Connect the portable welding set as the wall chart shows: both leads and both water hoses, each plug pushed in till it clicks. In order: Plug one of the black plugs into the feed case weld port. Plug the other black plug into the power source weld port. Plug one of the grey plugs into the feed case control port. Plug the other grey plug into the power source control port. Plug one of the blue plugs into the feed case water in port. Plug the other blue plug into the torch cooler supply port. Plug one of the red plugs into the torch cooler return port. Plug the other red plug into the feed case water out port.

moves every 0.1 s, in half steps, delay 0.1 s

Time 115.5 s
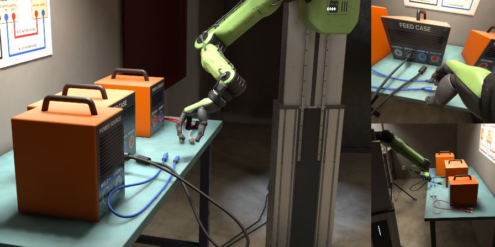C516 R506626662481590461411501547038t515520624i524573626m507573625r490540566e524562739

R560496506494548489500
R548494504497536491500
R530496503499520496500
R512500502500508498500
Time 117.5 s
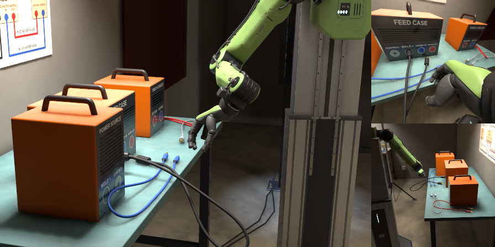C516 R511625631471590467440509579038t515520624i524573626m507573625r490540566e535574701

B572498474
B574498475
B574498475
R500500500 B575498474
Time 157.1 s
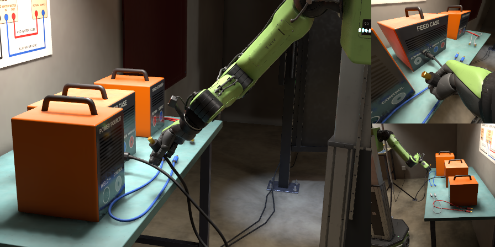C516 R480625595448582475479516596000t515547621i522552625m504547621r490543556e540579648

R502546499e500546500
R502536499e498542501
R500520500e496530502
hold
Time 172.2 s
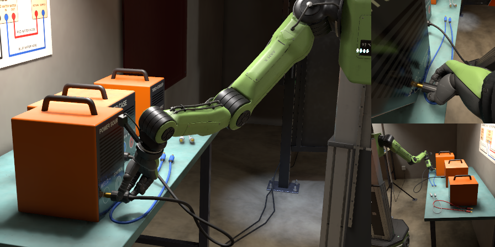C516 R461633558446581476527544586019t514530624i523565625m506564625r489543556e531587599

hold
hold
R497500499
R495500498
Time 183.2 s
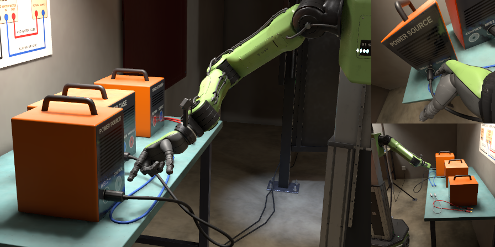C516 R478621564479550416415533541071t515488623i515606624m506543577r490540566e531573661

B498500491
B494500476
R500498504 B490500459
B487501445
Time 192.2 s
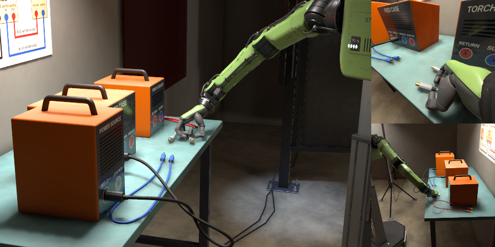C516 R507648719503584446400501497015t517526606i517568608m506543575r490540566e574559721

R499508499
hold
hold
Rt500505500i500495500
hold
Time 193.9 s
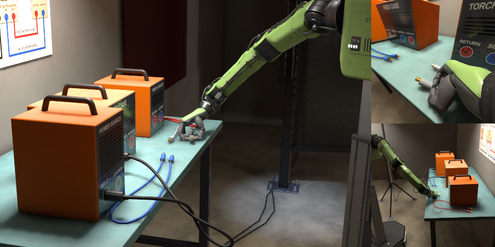C516 R507649719501585447400500498000t518535605i521554606m506543572r490540563e575560721

Rm500500497
Rt501510496i501491495m500500497r500500497
Rt501508497i501492496m500500497r500501497
R500494500497498500500m500500497
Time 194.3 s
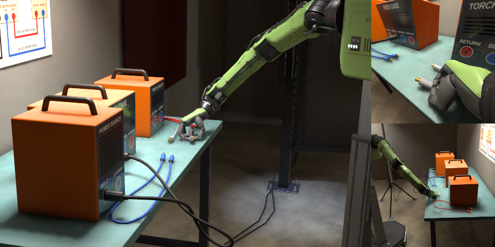C516 R507649719501584447400500498000t517536605i519554607m506543568r490540560e575560721

R500482500494496497500t502510496i502490495m500500497r500501498
R500478500494494497500i502491495r500501498
R500486500496496499500t501506498i501494497m500501498
Rr500501499
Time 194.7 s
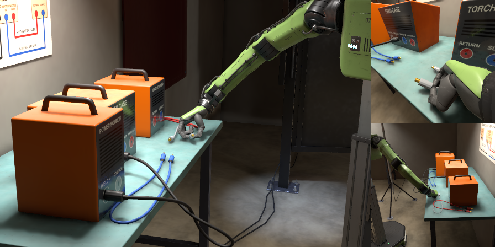C516 R507646719504583444400502495000t517536606i520554608m506543564r490542557e574558721

Rm500501499r500501499
Rm500501499
hold
R499498499
R484496488500506494500
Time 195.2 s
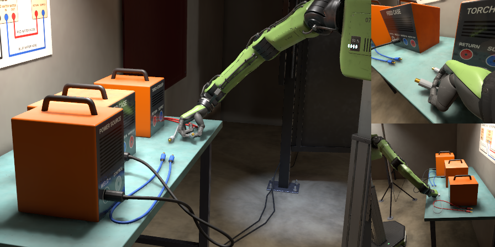C516 R507646719504582443400501495000t517536606i519554608m506545562r490543555e574558721

R467494473501512490500
R454494456501518487500
R446496443501526487500
R444500439501530493500
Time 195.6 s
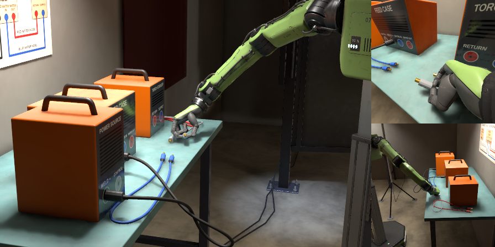C516 R499645712504582443401509506000t517536606i519554608m506545562r490543555e571555722

R447502439501534499500t502508497i502492496
R450502444500536503500t502509496i502491495
R452500449500538506500t502511495i502490494
R455498451500538508500t501510495
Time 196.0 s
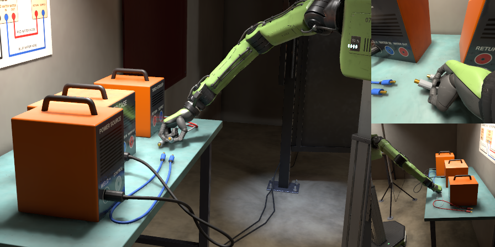C516 R488645700490582444405510530000t517536606i520554608m506545562r490543555e568553721

R458498454501538511500t501506497i500494496
R462496455501538511500i501494497
R465494455499538510500
R471490452498538509500
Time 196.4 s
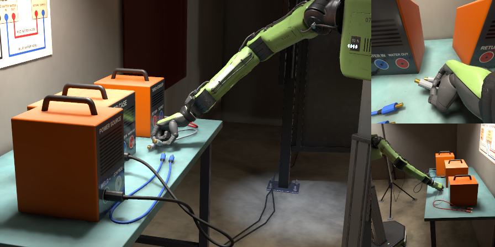C516 R478644689467580450419503558000t517536606i519554608m506545562r490543555e569562718

R475488447497538506500
R480482442499536504500
R484480434499534501500
R491478430499528499500
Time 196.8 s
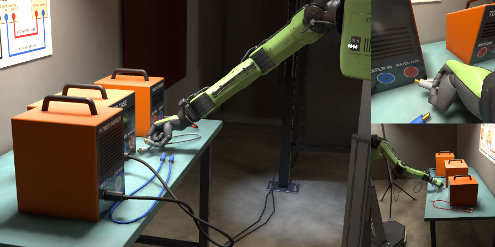C516 R473641679454579459434501575000t517536606i519554608m506545562r490543555e570570713

R496478424498524496500
R502476421500518492500
R506476419498514490500
R507474423494514489500
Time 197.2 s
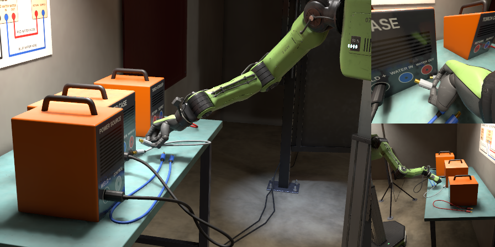C516 R472637663451580466447504585000t517536606i519554608m506545562r490543555e569583702

R507472423491518489500
R507470423488520486500
R506470425485522487500
R502472426481524488500
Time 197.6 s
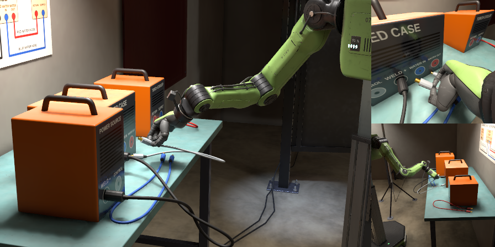C516 R474631647454582466460515590000t517536606i519554608m506545562r490543555e566592688

R499476429480528487500
R490486440479530487500
R480494447479530487500
R472506456481532488500
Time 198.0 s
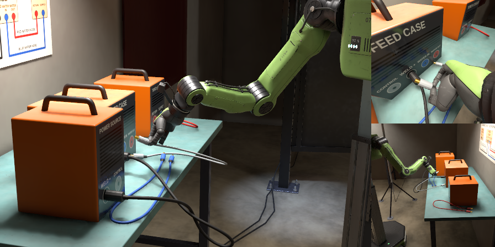C516 R473626633454581463481532593000t517536606i519554608m506545562r490543555e560596671

R467514459482532487500
R465520461482534487500
R468522461482534487500t502507497
R471524460485534487500t502508496i502492495
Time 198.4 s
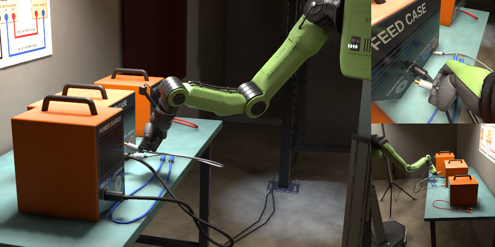C516 R466630625453580464507544589000t516536606i519554608m506545562r490543555e552594655

R473526462486532485500t502510495i502491494
R481524467489528488500t502511495i502490494
R489518476492522490500t502512494i501489493
R495510488t502511495i502489494
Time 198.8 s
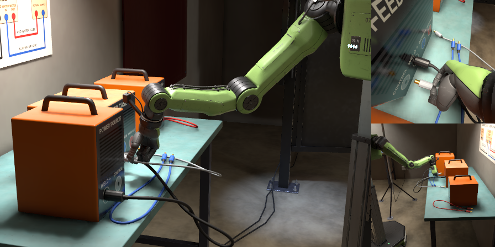C516 R461635617453582467530550581000t516536606i519554608m506545562r490543555e544587642

R498502496499504499500t502509495i501490494
Rt502506498i500494497
Rt502506497
hold
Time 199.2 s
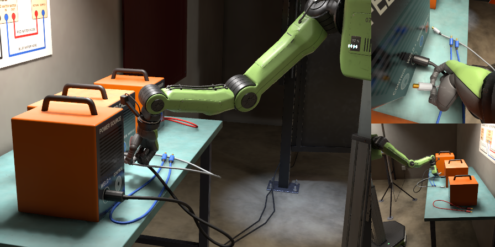C516 R461636616453582468534550579000t516537606i522554609m506545562r490543555e542585639

Rt503507497i499493495
R501500499t503508497i500491495
Rt503509496i501490494
Rt503511495i502489493
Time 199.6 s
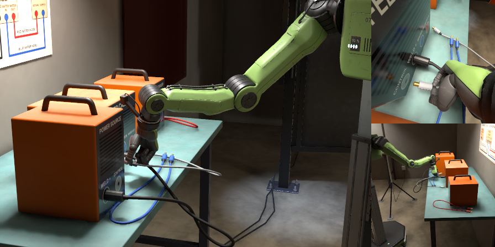C516 R461636616453582468534550579000t515536606i519554609m506545562r490543555e542585639

R499502499500502500500t504512494i502488492
R491506498497512500500t503508497i499492495
R486512495496520499500t503506498i499493496
R485516492494524497500t503507497i501492495
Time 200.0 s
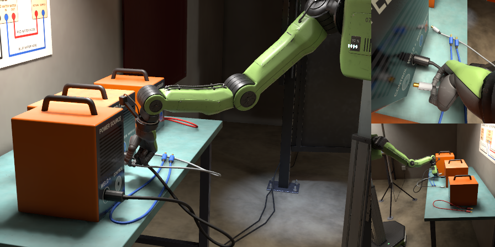C516 R459637616451582469538551577000t515537606i520554609m506545562r490543555e542584638

R484516494494524497500i501492495
R484512497494522497500t503507497i501493495
R486508501497516497500
R492504500499508499500
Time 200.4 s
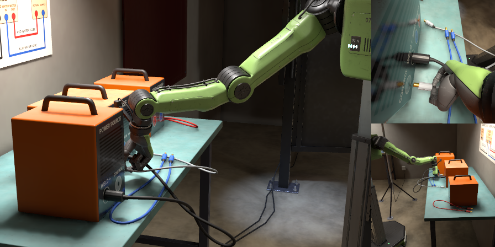C516 R456640615449582474551553568000t515536606i519554609m506545562r490543555e537577633

hold
hold
hold
hold
R499500501
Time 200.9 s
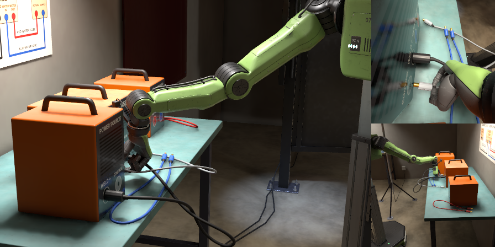C516 R455640616449582475553553566000t515536606i519554609m506545562r490543555e535575632

hold
R499500501
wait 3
R494500500
R492500500499500501500
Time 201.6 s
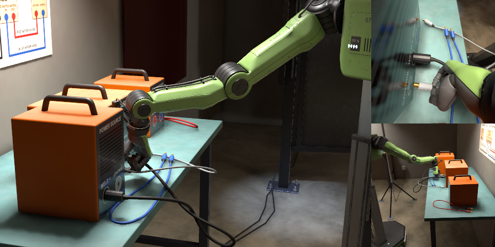C516 R455640616449582475553553566000t515536606i519554609m506545562r490543555e535574632

R490498502
R492498503
R492498503
R493498502
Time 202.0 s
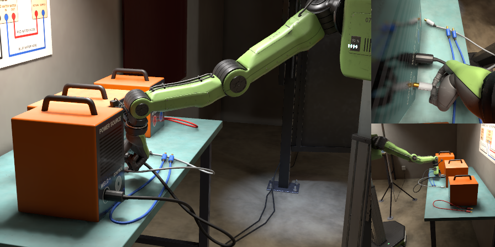C516 R453640616448582474552554566000t515536606i519554609m506545562r490543555e533571631

Ri501492495
Rt504509496i502491494
Rt504510495i502490493
Rt504511495i501488493
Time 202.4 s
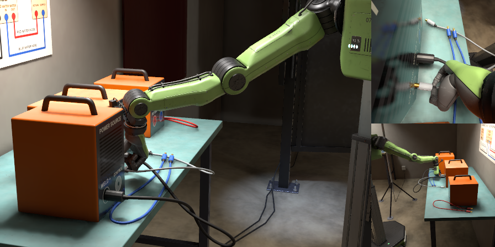C516 R453640616448582474552554566000t515537606i520554609m506545562r490543555e533571631

R493496502499500501500t503511494i498487491
Rt503512493i498486490
hold
hold
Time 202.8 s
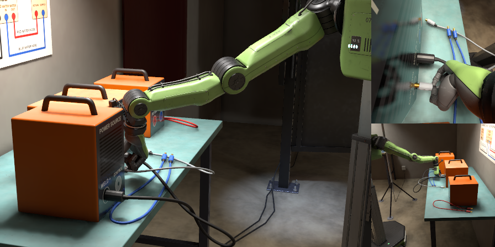C516 R453640616449582474552554566000t514538606i520554609m506545562r490543555e532570631

R500500500
R504500498
R504502498500500500500
R503504500t504508496i501489493
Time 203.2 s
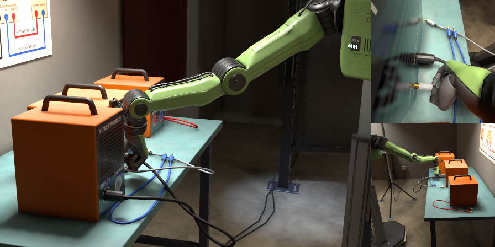C516 R453640616448581474552554566000t514538606i520554609m506545562r490543555e533571631

Rt503505498i500492496
R500500500
R496500502
Ri502492495
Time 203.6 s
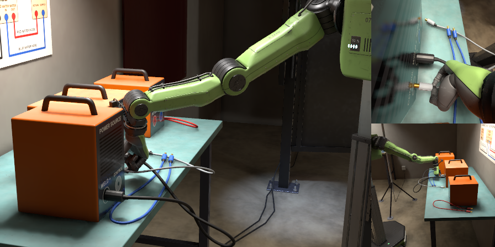C516 R453640616449582474552554566000t514537606i519554610m506545562r490543555e533571631

R496498502
R496498502t504507497i502491494
Rt504509496i501490493
Rt504510495i501489492
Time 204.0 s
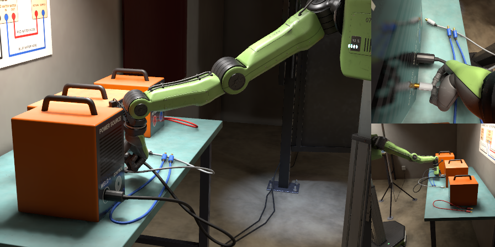C516 R453640616449582474552554566000t514537606i520554610m506545562r490543555e532570631

Rt504512494i501487491
R497494503t505513493i502486490
R499490504
R499486507501502501500
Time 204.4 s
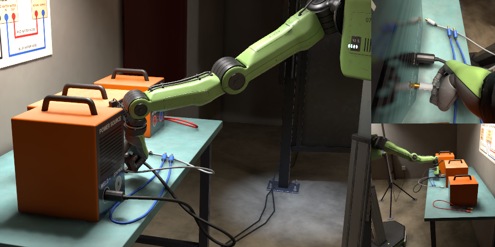C516 R453640616449582474552554566000t514538606i519554609m506545562r490543555e532571631

R499486507503502500500i503486491
R499486507
R499484507
hold
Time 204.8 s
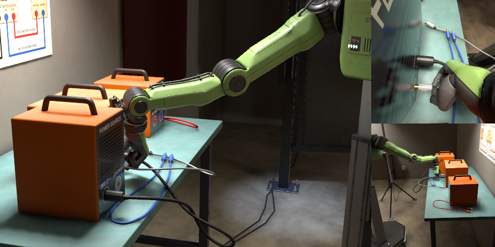C516 R453638617449582475553553566000t513537606i519554609m506545562r490543555e533572632

hold
hold
R496494504
R493492505
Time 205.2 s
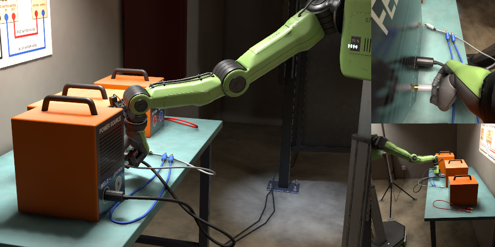C516 R453637618449583476553552567000t513537606i519554609m506545562r490543555e533573633

R489492506
R488492508
hold
hold
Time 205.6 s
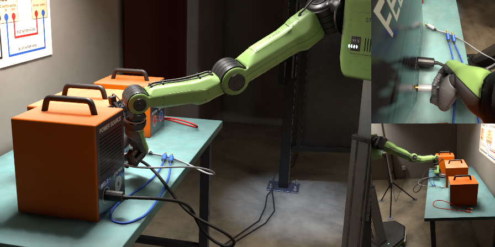C516 R453637618449583475553552567000t513537606i519554609m506545562r490543555e532571632

hold
hold
R488496505
R483496507497500503500
R479496508
